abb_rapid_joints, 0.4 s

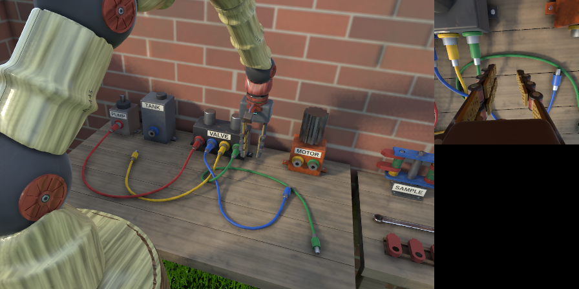R joints 14 40 27 72 1 39 -14, 702 -167 109, 5 0 -100, -1 -100 0, 36. Torso joints 352. Base. Camera -181 -309 693, 81 24 -54, 31 -95 4
MoveAbsJ [14.4,39.6,26.6,71.6,1.1,38.9,-14.5], vmax, fine, tool0;
g_MoveTo 36.2;
Set_torso [352.2];
Set_base [0.0,0.0,0.0];

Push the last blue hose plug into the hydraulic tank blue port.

MoveAbsJ [24.1,40.4,26.8,71.0,1.3,38.6,-21.7], vmax, fine, tool0;
